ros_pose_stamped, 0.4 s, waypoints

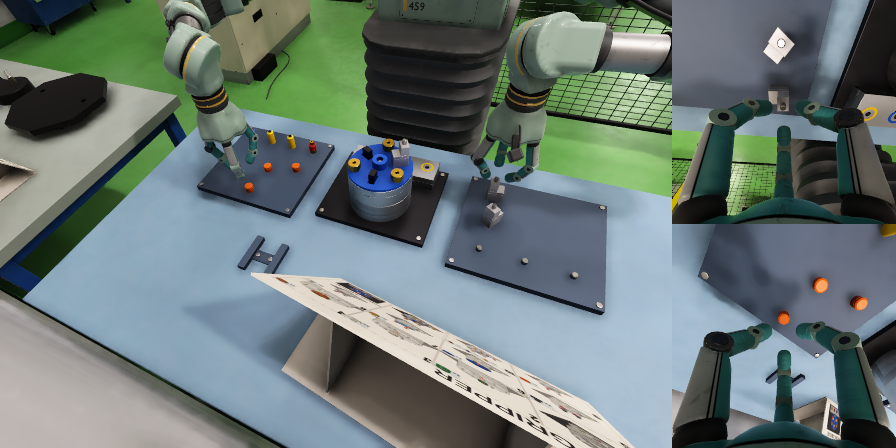R 530 -298 83, 0 0 -100, -16 99 0, 33, tips 0 -24 147, 21 12 147, -21 13 147. L 375 211 80, 0 0 -100, 58 -82 0, 31, tips 0 24 147, 20 -12 146, -20 -12 146. Base. Camera 937 171 590, -52 -32 -79, -41 91 -10
right_pose: {position: {x: 0.5295, y: -0.2980, z: 0.0834}, orientation: {x: -0.082, y: 0.997, z: 0.000, w: 0.001}}
right_gripper: {position: 0.0329}
right_thumb: {thumb_x: 0.0000, thumb_y: -0.0244, thumb_z: 0.1468}
right_index: {index_x: 0.0212, index_y: 0.0121, index_z: 0.1468}
right_middle: {middle_x: -0.0211, middle_y: 0.0125, middle_z: 0.1469}
left_pose: {position: {x: 0.3748, y: 0.2114, z: 0.0799}, orientation: {x: -0.953, y: -0.304, z: 0.001, w: 0.000}}
left_gripper: {position: 0.0313}
left_thumb: {thumb_x: 0.0000, thumb_y: 0.0239, thumb_z: 0.1468}
left_index: {index_x: 0.0202, index_y: -0.0119, index_z: 0.1464}
left_middle: {middle_x: -0.0203, middle_y: -0.0119, middle_z: 0.1462}
base: {forward: 0.0000, left: 0.0000, turn_left: 0.000}

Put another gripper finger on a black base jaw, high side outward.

right_pose: {position: {x: 0.5297, y: -0.2979, z: 0.0832}, orientation: {x: -0.082, y: 0.997, z: 0.001, w: 0.001}}
right_gripper: {position: 0.0327}
right_index: {index_x: 0.0210, index_y: 0.0122, index_z: 0.1468}
right_middle: {middle_x: -0.0205, middle_y: 0.0121, middle_z: 0.1471}
left_pose: {position: {x: 0.3747, y: 0.2121, z: 0.0463}, orientation: {x: -0.953, y: -0.302, z: 0.001, w: 0.001}}
left_index: {index_x: 0.0199, index_y: -0.0115, index_z: 0.1465}
left_middle: {middle_x: -0.0206, middle_y: -0.0121, middle_z: 0.1463}
